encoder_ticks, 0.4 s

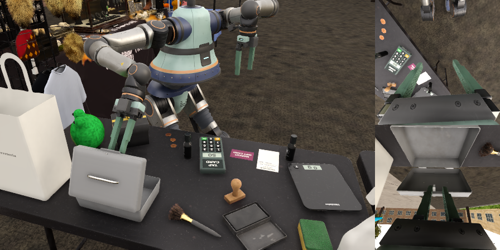R joints 67 91 -71 89 48 -69 77, 415 -703 187, 29 -64 -71, 93 37 4, 25. L joints 108 -2 -90 76 -72 94 -102, 404 -72 259, 0 0 -100, 0 100 0, 80. Torso joints 252. Camera 1018 -1052 645, -60 63 -50, 72 69 0
2813,3080,1238,3058,2591,1263,2923,25,3279,2025,1028,2910,1226,3119,893,80,252

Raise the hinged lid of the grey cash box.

2815,3071,1243,3036,2592,1262,2907,19,3279,2024,1028,2909,1226,3119,893,80,252
